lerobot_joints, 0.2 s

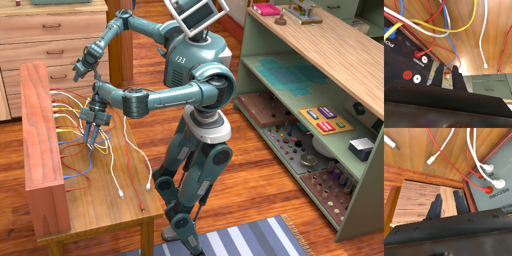R joints 91 62 -99 117 54 -95 110, 469 -352 1020, 34 -46 -82, 80 60 0, 30. L joints 96 15 -109 98 -112 95 -46, 494 100 990, 37 43 -82, -76 65 -1, 20. Torso joints 456. Base. Camera 618 1392 1979, -32 -75 -58, -94 35 7
{"right_j1.pos": 90.8, "right_j2.pos": 61.5, "right_j3.pos": -98.7, "right_j4.pos": 117.4, "right_j5.pos": 53.8, "right_j6.pos": -94.8, "right_j7.pos": 110.1, "right_grip.pos": 27, "left_j1.pos": 95.9, "left_j2.pos": 14.8, "left_j3.pos": -109.4, "left_j4.pos": 97.5, "left_j5.pos": -112.1, "left_j6.pos": 94.9, "left_j7.pos": -45.8, "left_grip.pos": 18, "t1.pos": 456.0, "forward.pos": 0.0, "left.pos": 0.0, "turn_left.pos": 0.0}

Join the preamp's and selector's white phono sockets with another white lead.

{"right_j1.pos": 90.2, "right_j2.pos": 58.8, "right_j3.pos": -100.4, "right_j4.pos": 115.4, "right_j5.pos": 56.2, "right_j6.pos": -99.7, "right_j7.pos": 122.2, "right_grip.pos": 27, "left_j1.pos": 94.6, "left_j2.pos": 20.9, "left_j3.pos": -110.6, "left_j4.pos": 101.1, "left_j5.pos": -110.6, "left_j6.pos": 98.2, "left_j7.pos": -36.9, "left_grip.pos": 18, "t1.pos": 455.9, "forward.pos": 0.2, "left.pos": 0.0, "turn_left.pos": 0.0}
